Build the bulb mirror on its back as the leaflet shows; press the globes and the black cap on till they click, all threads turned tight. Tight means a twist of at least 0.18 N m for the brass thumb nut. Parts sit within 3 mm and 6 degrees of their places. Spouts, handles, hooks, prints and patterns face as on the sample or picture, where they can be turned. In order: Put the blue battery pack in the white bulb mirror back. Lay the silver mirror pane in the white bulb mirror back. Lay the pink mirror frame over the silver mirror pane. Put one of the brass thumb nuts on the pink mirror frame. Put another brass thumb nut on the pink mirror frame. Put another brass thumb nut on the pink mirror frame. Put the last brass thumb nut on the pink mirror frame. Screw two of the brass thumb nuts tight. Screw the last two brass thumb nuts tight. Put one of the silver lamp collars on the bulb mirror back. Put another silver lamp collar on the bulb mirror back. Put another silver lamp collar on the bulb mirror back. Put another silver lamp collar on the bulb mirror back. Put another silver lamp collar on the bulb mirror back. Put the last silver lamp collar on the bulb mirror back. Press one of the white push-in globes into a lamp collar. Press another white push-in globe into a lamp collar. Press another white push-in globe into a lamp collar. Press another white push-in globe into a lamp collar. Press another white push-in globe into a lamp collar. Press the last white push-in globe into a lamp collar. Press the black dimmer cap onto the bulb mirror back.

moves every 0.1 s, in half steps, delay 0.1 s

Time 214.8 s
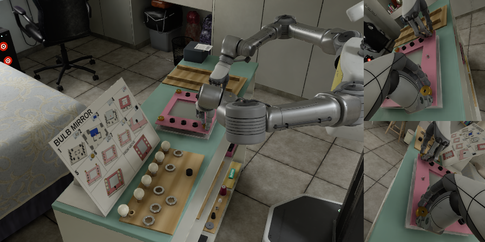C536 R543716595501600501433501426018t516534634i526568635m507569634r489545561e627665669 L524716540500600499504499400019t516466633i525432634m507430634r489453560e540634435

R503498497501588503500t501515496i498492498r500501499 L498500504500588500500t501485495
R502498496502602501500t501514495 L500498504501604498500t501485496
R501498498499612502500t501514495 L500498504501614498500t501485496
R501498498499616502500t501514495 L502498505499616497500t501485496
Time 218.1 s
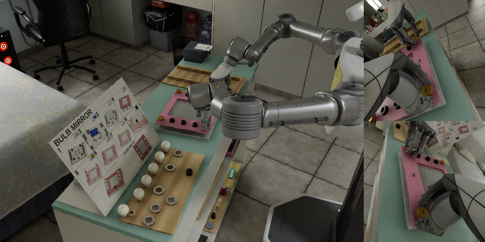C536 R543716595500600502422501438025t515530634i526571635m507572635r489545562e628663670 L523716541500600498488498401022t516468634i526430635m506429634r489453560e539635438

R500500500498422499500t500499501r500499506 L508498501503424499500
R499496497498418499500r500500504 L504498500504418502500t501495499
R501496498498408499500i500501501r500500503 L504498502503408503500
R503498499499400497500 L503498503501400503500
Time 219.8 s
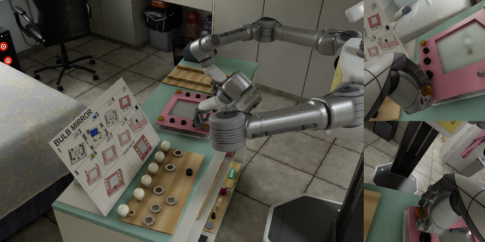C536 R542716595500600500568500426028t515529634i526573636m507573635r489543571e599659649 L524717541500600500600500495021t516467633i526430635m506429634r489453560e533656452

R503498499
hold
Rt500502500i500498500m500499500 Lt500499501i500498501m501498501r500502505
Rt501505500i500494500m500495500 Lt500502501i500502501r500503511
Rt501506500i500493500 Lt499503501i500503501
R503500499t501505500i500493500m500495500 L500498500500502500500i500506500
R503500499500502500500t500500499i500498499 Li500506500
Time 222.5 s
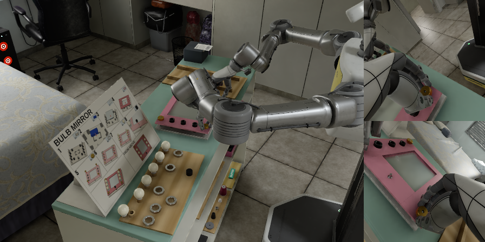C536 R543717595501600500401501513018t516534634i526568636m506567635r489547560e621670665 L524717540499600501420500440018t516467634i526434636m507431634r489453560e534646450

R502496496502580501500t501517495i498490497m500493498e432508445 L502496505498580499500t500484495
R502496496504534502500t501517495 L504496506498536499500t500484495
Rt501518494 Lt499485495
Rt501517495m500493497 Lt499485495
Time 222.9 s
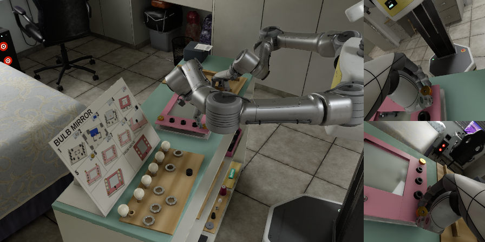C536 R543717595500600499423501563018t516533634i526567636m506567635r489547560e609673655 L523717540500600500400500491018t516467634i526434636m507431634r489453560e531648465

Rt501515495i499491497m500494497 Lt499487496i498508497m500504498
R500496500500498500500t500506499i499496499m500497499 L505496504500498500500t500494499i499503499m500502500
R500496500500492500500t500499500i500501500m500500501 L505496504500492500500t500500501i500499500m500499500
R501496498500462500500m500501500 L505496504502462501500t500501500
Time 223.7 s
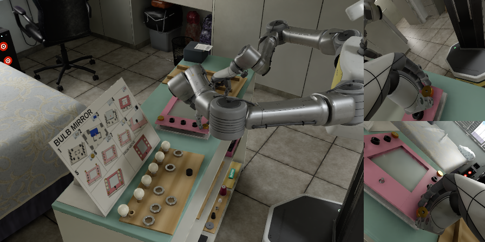C536 R543717595501600501401501514022t515531634i526570636m506570636r489547560e618668663 L524717541500600499419499441023t515470634i526432636m507430634r489453560e533646454

R501498503497396501500t500497500m500504499 L501498498502396501500t500501500m500499500e528456429
R499496502497406501500 L503496499502406501500i500499500m500501500r500501501e525438454
R499496502497420501500m500500499r500498504 L504496500504418502500i499497500m500501501r500502505
R501498503498426499500m500499500r500497507 L504498500504426502500m500500501r500503507e516480470
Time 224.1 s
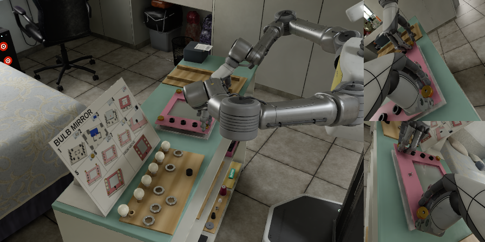C536 R543717595500600501415501448029t515528634i526573636m506574635r489547560e627659670 L523716541500600498476498403026t515471634i526430636m507428634r489453561e538636440

R499498502498426499500r500498508 L507498499503428499500m500499501r500503507e510544458
R497496501500424500500r500499506 L507500499503424499500r500501506e506588457
R498498499500418500500r500500504 L503500499502416501500
R501496498501406498500 L500498500501406503500r500500503
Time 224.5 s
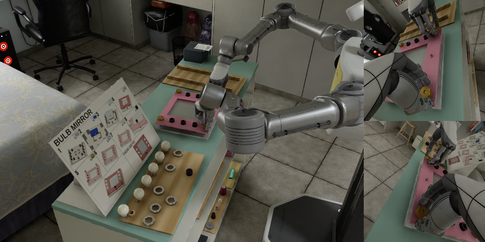C536 R542717596500600501454501411029t515528634i526573636m506573635r489544569e624650668 L524716541501600499529499404028t515472634i525427636m507428635r489457569e541641432

R503498499499398497500r500500502 L501498503501398503500
R503498497499396497500 L501498503501396503500
R502498496499396497500 L501498503501396503500
R502496496501396498500 L502498501499396502500e467524597
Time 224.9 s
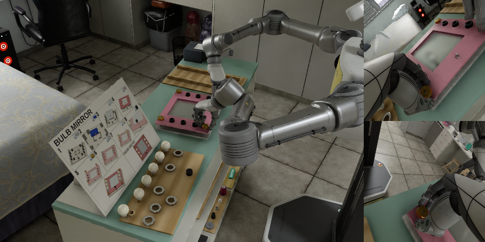C536 R542717595499600500523500403029t515528634i526573636m506573635r489544571e612655660 L524716541501600500585499447028t515472634i525427636m507428635r489457571e538654436

R502496496501410498500 L504498502498410504500e471504594
R503498499502448496500 L502496501498448504500
hold
hold
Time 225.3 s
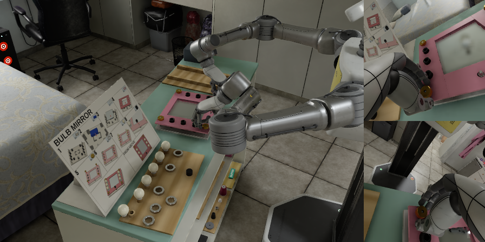C536 R542717595500600499567499426029t515528634i526573636m506573635r489544571e599657649 L524716541500600501600500495028t515472634i525427636m507428635r489457571e533657451

hold
R503498499502500501500t500502500i500495499m501497500 Lt500498500i500504499m500503500
Rt501504500i500493499m501495500 L502498501t501496500i500507499m500505500
R503498499500502500500i500494500 L502498501500502500500t501496500i500506500m500505500
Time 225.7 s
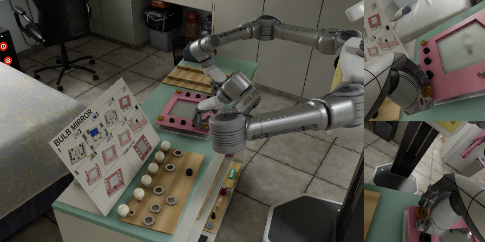C536 R542717595500600500568500426026t515529634i526571635m507572635r489544571e599657649 L524716541500600500600500495025t515471634i525429635m507429635r489457571e533657452

Rt501503500i499500500m500495500 Lt501496500i500504500m500500499
R502498501500504500500t500498500i499501500m500495500 L504498500500504500500t500501500i500501500m500501499
R502498501500506500500t500502499i499497499m500499499 L504498500500506500500t500495499i499503499m500504499r500500499
R502498501500512500500t501508498i500493499m499496498r500500498 L503498499500512500500t501490497i499506498m500508498r500500497
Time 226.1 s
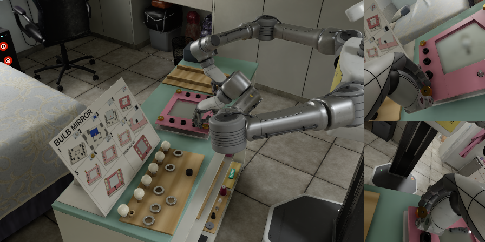C536 R542716595500600500566500425022t515530634i525570636m507568636r489544571e599657649 L524716541500600500600500492022t515468634i526432636m507429635r489457571e533657452

R502500501499522502500t501514497i499490498m499493497r500500497 L503498499500522500500t501491498i499505498m500507498
R504498502501556503500t501516496i499490497m499492497r500500497e536492536 L503498499500556500500t500490497i499506498m500507497r500500497
R504498502502592501500t501516496i498490497m500492497r500500497 L503498499500592500500t500490497r500500497
R504498502499612502500t501515496r500500497 L503498499500612500500t501489497r500500497e531466413
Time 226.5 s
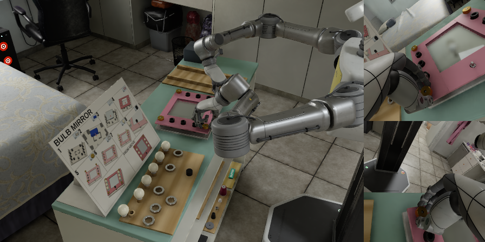C536 R542716595500600501542501409018t516533634i526567636m506567635r489544569e603656653 L524716541500600500593500464019t516467634i526433635m507431635r489457568e535656446

R504498502497614501500t501515495i498490497r500500497 L503498499500614500500t501487496i499507498m499508497r500500497
R505500502497608503500t501516495r500500497e570468549 L503498499503608499500t501485496m499509497r500499497
R504500502499600502500t501516495r500501497 L503498499503600499500t501486496r500499497e510426493
R504498500499590502500t501515496r500501497e546484525 L501498498503590499500t501485496r500499497e501448507
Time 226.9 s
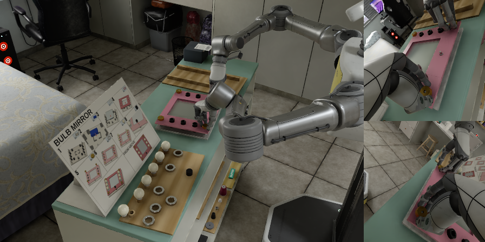C536 R542717595501600501465502406018t516533634i526567636m507566635r489544565e619651665 L524717541500600499540499408018t516467634i526434635m506432635r489456564e540647432

R507498499498578504500t501515496r500501497e535520520 L498498499501578498500t501486496e493428539
R505498498498574504500t501515496 L497498501500572500500t500485496r500499498e487452543
R505498498499578502500t501516495r500501498 L497498501499576502500t500485495e482514536
R503500497499592502500t501515495 L500498500500592500500t500485495m500507497r500498499
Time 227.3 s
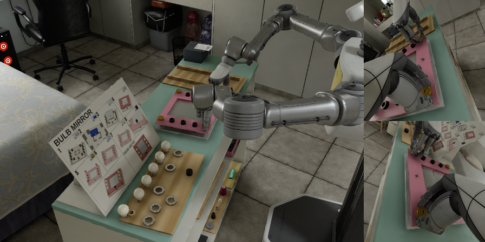C536 R542717595501600501420501441018t516533634i526568636m507567635r489545561e626652669 L524717541499600499485499401018t516467634i526434635m506433635r489455561e540634437

R504500495499604502500t501514496r499501499 L499498502501606498500t500485495
R503498497499612502500t501515496 L501498503499614497500t500485495
R502498496499616502500t501515495i498489496 L501496503498616499500t500485495
R502498496501616503500t501515495r500501500e411540434 L502496505498616499500t500485495e475530614
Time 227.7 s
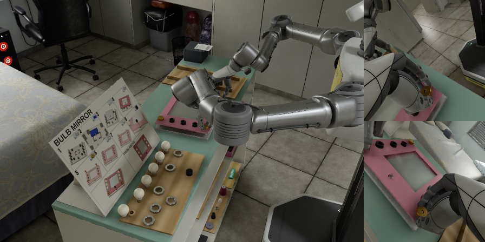C536 R543717595501600500401501511018t516533634i526567636m507567635r489546560e623664667 L524717541500600501421500438018t516467634i526434635m506432635r489453560e535645447

R502498495502602501500t501516495m500493497 L502496505498602499500t500485495
R502496495502560501500t501516495i498490497 L503496503497562501500t500485496
R502496496503522499500t501516495m500494498 L503496503497524501500t500485496
Rt501516495 Lt500484496
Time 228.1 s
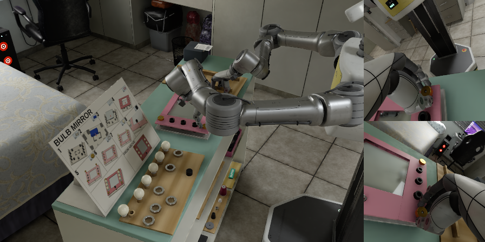C536 R543717595500600499423500564018t516533634i526567635m507566635r489547560e609670656 L523717541500600501400500492018t516467633i526434635m506433635r489453560e531650464

Rt501516496 Lt500484496
Rt500510497i499493498m500496498 Lt500490498i499504499m500504499
R502496496500496500500t500502500i500498500m500499500 L505496504499496502500t500498500i500501500m500501500
R502498496500482500500t500499500i500501500m500501500 L505498504499482502500t500501500i500499500m500499500
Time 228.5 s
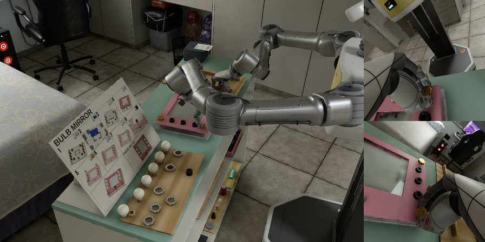C536 R543717595500600500423500564018t516533634i526567636m507567635r489547560e608670655 L523716541500600500400500492019t516468634i526433635m506433635r489453560e531650465

R501498498500446500500 L504498502499446502500e505494460
R503498499500414500500t500499499i500501499m500501499 L503498497500414500500t500500499m500498500
R504496500500398500500i500501500e575466558 L502498495500400500500t500500499i500499500m500498500e515484413
R504496500499396502500t500498500i500503500m500503500 L502498495500396500500t500501499i500498500m500497500
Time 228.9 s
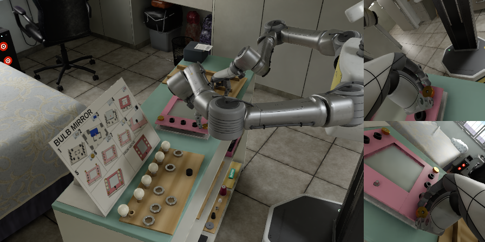C536 R543717595501600501403501526022t515531634i526569635m507569635r489547560e615668661 L524716542500600500413500451023t515471634i526432635m506432635r489453560e532648456

R502498501497396501500i500503500 L502498496500396500500m500498500e526462422
R502498501497400501500i500502500m500502500 L502500496502398501500
R501496503497410501500t500501500 L501498498502410501500
R501496503497420501500t500501500i499501500m500501500r500498505 L503498497502420501500i500498500m500499500r500502503
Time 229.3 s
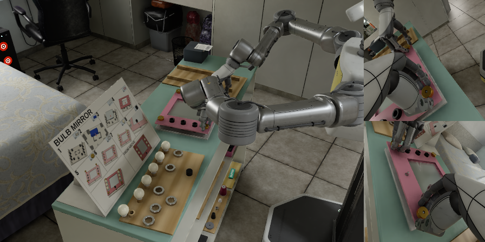C536 R543717595501600501411501455027t515529634i526572636m507572635r489547560e626659669 L523717541500600499468499405026t515471633i526430635m506429635r489453560e537640440

R499498502498424499500t500500501r500499505 L505498498502424501500t500500501r500503507e514498469
R499498502500422500500t500499500r500499506 L507498499502422501500m501498500r500503507
R498496499500418500500t500499500r500499506 L505500498502418501500r500501506
R501496498500410500500 L502498501503408503500i499499500r500500504
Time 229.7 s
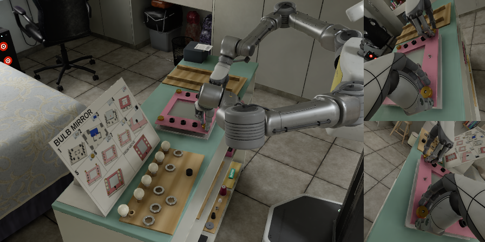C536 R543717596500600501448501414027t515529634i526572635m507572635r489546566e624649668 L524716541501600499523498403027t515472634i526428635m507428635r489457567e541639433

R501496498499400497500r500498504 L501498503503400503500r500500503
R501498498499396497500 L501498503501396503500r500500502
R502496496499394497500e415528435 L502498501501394503500
R502498496501394498500 L502496501500394504500r500500501
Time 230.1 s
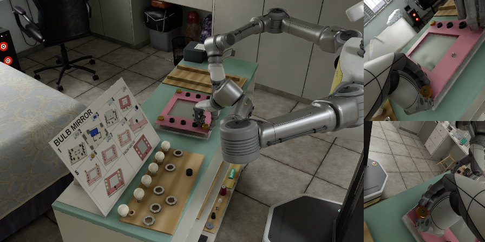C536 R542717596499600500516501401028t515529634i525573635m507572635r489543571e613653662 L524717541502600500580499440028t515471634i525427635m507427635r489457571e539652435

R502496496501400498500 L502496501498400504500
R503498497501432498500e445504447 L502496501498432504500e480518570
hold
R504496500503494499500
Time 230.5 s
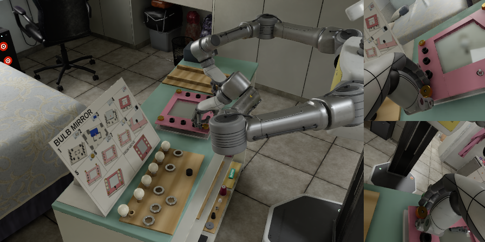C536 R542717595499600499566500425028t515529634i525573635m507572635r489543571e600656650 L524717541501600501600499492028t515471634i525427635m507427635r489457571e534657451

hold
Rt500501500i500498500m500498500 Lt500498500i500501500m500501500
R500500500t501504500i500495500m500495500 L500500500t501495500i500505500m500504500
Ri500495500m500495500 Lt501495500
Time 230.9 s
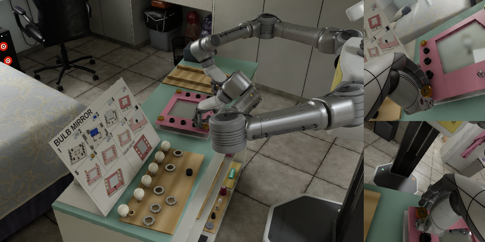C536 R542716595500600500568500426026t515529634i525572636m507572635r489543571e599655649 L524716541500600500600500494027t515471634i525428635m507428635r489457571e533657452

R503498499500502500500t501504500i500495500m500495500 Lt501495500i500505500m500504500
Rt500501500i500500499m500500499 L503498499500502500500t500499500i501500500m499500500
R502498501500504500500t500505499i499497499m500497499 L503498499500504500500t500494498i500503499m500503499r500500499
R502498501500506500500t501512497i499494498m500494497r500500497 L503498499500506500500t501488496i499506498m500506498r500500497
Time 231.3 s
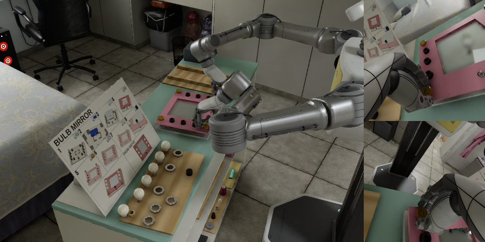C536 R542716595500600500567500426022t515531634i526569635m507569636r489543571e599655649 L524716541500600500600500493021t516468635i526431636m507429635r489457571e533657452

R503498499500512500500t501517495i499491498m499491497 L503498499500510500500t501483495i498509498m500508497
R503498499500520500500t501516495r501500497 L502498501500520500500t501484495i499508497r500500497
R502498501499552502500t501516495i499491498m499491497r501500497 L502498501500554500500t501484495i499509497m499508497r500500497
R502498501499590502500t501516495r500500497e560492556 L503498499501590498500t501484495r500500497e525478419
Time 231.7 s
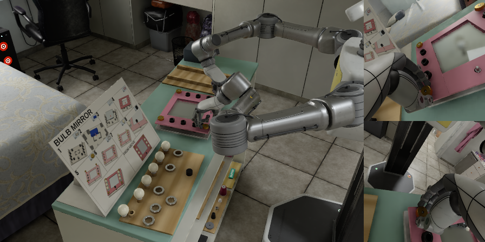C536 R542717595500600501557500418018t516533634i526568635m506567635r489543568e601655651 L524716541500600499598500481018t516466634i526433635m507431635r489457568e534657450

R504498500499612502500t501516495i498491497r500500497 L503498499500610500500t501484495i499507498r500500497
R504498500499614502500t501516495r500500497e578470560 L501498498502614501500t501484495r500499497e530454428
R504498502499606502500t501516495r500501497 L501498498503608499500t501484495r500499497
R504498502499598502500t501517495m500493497r500501497 L500498500502600496500t501484495r500499497
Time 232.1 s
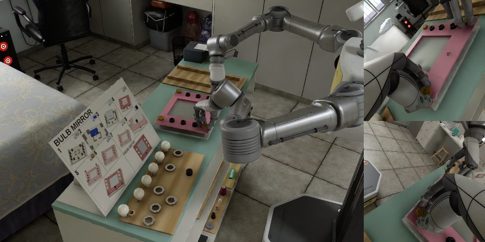C536 R542717595501600502484502401018t516533634i526567635m506567635r489543564e615651663 L524717541499600499557499418017t516466634i526433635m506431635r489456564e539650434

R504498502498590504500t501516495 L500498500501590498500t501484495r500499497e500418520
R504498500497582503500t501516495r500501498e536510518 L500498500503580499500t501484495
R505498498497574503500t501516495 L497498501502572501500t501484495r500499499e489462539
R503498497499576502500t501516495r500502499 L498498504500574500500t501484495r500499499e482528531
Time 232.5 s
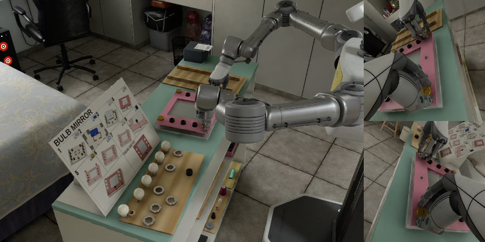C536 R543717595501600501429501430018t516533634i526567635m506567635r489545561e625647669 L524717540500600500498500400017t516466634i526433635m506431635r489455561e540635435

R503498497501590503500t501516495 L499498502498588499500t501484495
R502498496501604503500t501515495 L501498503499604497500t501483495
R501498498499612502500t500515495 L503496503499614497500t501484495i498507498
R501498498499614502500t500515495 L502496505499616497500t501484495
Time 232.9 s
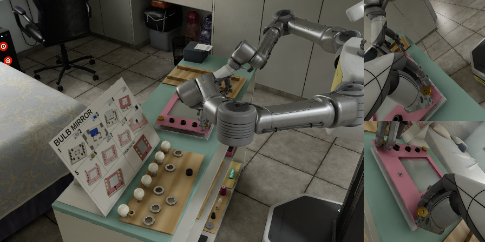C536 R543717595501600500401501489018t516533634i526568635m506567635r489546560e625658669 L524717540499600500437499422018t516466634i526434635m506432635r489454560e536642442

R502496496502616501500t500516496e412540436 L502498505498616499500t501483495e474532616
R502496496504606502500t500516495 L504496506498606499500t501483495
R503496497504566502500t500516495 L505496504498566499500t500484495
Rt500516495 L506496505498526499500t500484495
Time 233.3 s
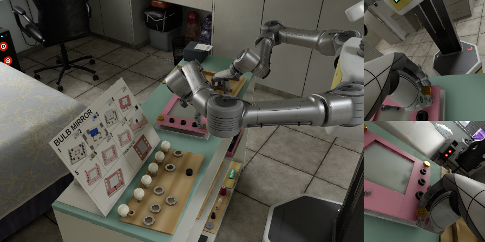C536 R543717595500600499420500560018t516533634i526567635m506567635r489546560e611667658 L523717541500600501401500487018t516466634i526433635m506432635r489454560e531649461

R503496499503504499500t500516495 L506496505t500484495
Rt500516495 Lt500483495
Rt500516495 Lt500483495
Rt500516495 L504498502500500500500t500483495
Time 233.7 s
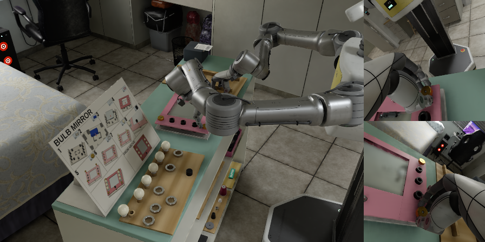C536 R543717595500600500423500564018t516533634i526567635m506567635r489546560e608668656 L523717541500600501400500492018t516466634i526433635m506432635r489454560e531650464

Rt500516495 Lt500483495
Rt500516495 Lt500483495
Rt500516495 L504498502t500484495m501506498
Rt500513496i499493498m500493497 Lt500487496i499506498m501505498
R503496499500498500500t500505499i499497499m500497499 L505496504497498501500t500495498i499502499m500502499
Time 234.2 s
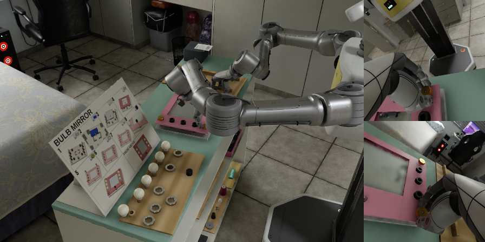C536 R543717595500600501423500564018t516533634i526567635m506567635r489546560e608668655 L523717541500600501400500492018t516466634i526433635m506432635r489454560e531650464

R503496499500490500500t500499500i500501500m500501500 L506496505497490501500t500501500i500499500m499500500
R502496501500458500500 L506496505497458501500m499500500
R502498501500422500500t500499500i500501500m500501500 L504498502499422502500m500499500e507492440
R504498500500402500500i500501500m500501500 L503498497500402500500t500499500i500499500m500498500
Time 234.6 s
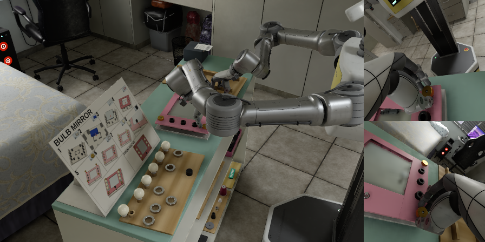C536 R542717595500600501416500554021t515531634i526569635m506569636r489546560e610667658 L523716541500600500402500480021t515469634i526432635m506431635r489454560e531650462

R504498500498396499500t500498500i500503500m500503500 L504498495500396500500t500501500i500497500m500496500e522476411
R504498502498396499500 L503498497503394499500t500501499m500498500
R503498503497398501500m500502500e546446529 L503498497502396501500i500498500e528458429
R501496503497406501500i500501500r500499503 L503498497502406501500
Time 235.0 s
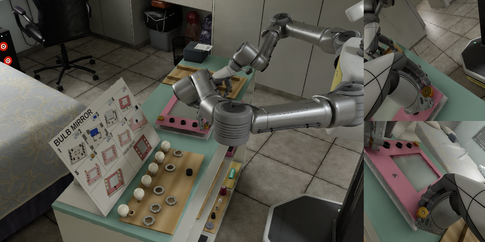C536 R543717595501600502400501494024t515530634i526571635m506571636r489546560e624660668 L524716541499600499433499426025t515471635i526430635m506429635r489454560e535644444

R501496503497416501500r500499506 L503498497502416501500r500501502
R499498502498422499500r500499506e484434491 L505498498502422501500r500502504e515496467
R498500504498422499500m501500500r500499506 L507500499502422501500i500499500m500499500r500502506
R498498504498420499500r500499505e463490479 L504500500502418501500r500502507
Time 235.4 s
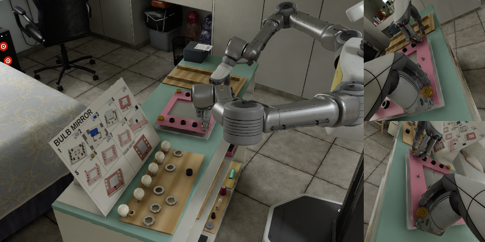C536 R543717595500600501429501429027t515529634i526572635m506572636r489545566e625647669 L524716541500600498499498400026t515471633i526429635m506429635r489455562e540638435

R500498500498412499500r500499504 L504500502504410502500t500501501r500501506
R503496497499402497500r500499502 L503498503503402503500r500500505
R503496497499396497500 L501496503501396503500
R503498497499394497500 L500498500501394503500
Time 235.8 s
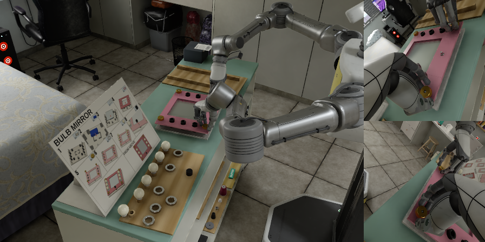C536 R542717596499600501484501401027t515529634i526572635m507572636r489544571e617649664 L524716541501600499558499418028t515471634i526428635m506428635r489457570e540649432

R501498498501396498500e417522432 L502498501499396502500e468536585
R501498498501398498500 L502498501499396502500
R503498497502426496500 L502496501498424504500
R505500498502464496500 L502498501498464504500
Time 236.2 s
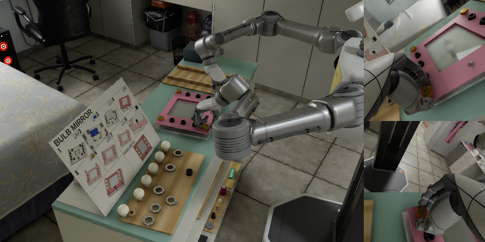C536 R542716595499600500555500417027t515529634i526572635m507572636r489543571e602654653 L524716541501600501598499479028t515472634i526428635m506428635r489456571e535657447

hold
hold
hold
R500498500
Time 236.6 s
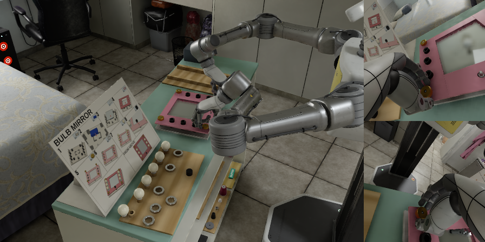C536 R542716595500600500568500427027t515529634i526572635m507572636r489543571e599655649 L524716541500600500600500495028t515472634i526428635m506428635r489456571e533659452

hold
L501498498
hold
hold
R503500499i500499500m500498499 L500500500t500499500
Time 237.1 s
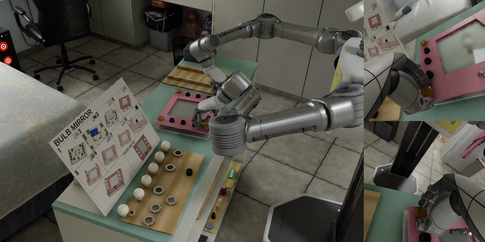C536 R542716595500600500568500426027t515529634i526572635m507572636r489543571e599655649 L524716541500600500600500495028t515472634i526428635m506428635r489456571e533659452

Rt501504500i500496500m500495499 L500502500500502500500t501495500i500503500m501503500
R503500499500502500500i500495500m500494500 L500502500i500504500m501504500
Rt501504500i500495500 L500500500500502500500t501495500i500504500
R502500501500504500500t500499500m500501500 L500498500500504500500t500500499i500504500m500504500
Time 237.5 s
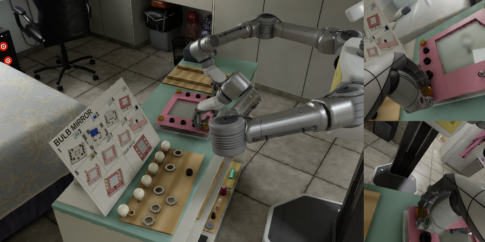C536 R542717595500600500567500426021t515531634i526569636m507568636r489543571e599655649 L524717541500600500600500494022t515469635i526431635m507430635r489456571e533659452

R502500501500506500500t500506498i499497499m500498498 L500498500500506500500i500504500m500499500
R502500501500512500500t501513496i499495498m499495497r500500497 L502498501500510500500i500504500
R502498501501522503500t501515496i498494498m499493497e512494512 L503498499500522500500i499505500e505490480
R503498499501556503500t501511497i499495498m499494498r500500497 L503498499500558500500t500497500i499501500m500501500
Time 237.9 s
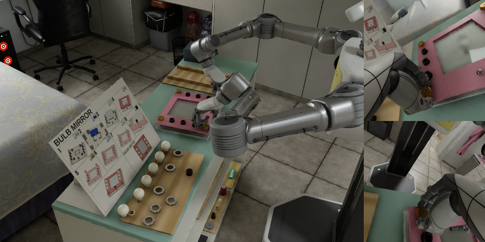C536 R542717595501600500562500422019t516533634i526568635m507568635r489544569e600655650 L523717541500600500599500488022t515470634i526434636m507430635r489456571e534659450

R504498500499592502500t500511497i499494498r500500497e562490557 L503498497500594500500t501492499i499502499m499504499r500500499
R504498500499612502500t501512497i499493498r500500497 L503498497500612500500t501487497i499504498m499506498r500500497
R504498500499614502500t501514496i498492498m500494498r500500497 L502498496502614501500t501484495i499508497m499507497
R504498502499606502500t501515496r500501497e567462546 L499498497503606499500t501484495m500507497r500500497e520440461
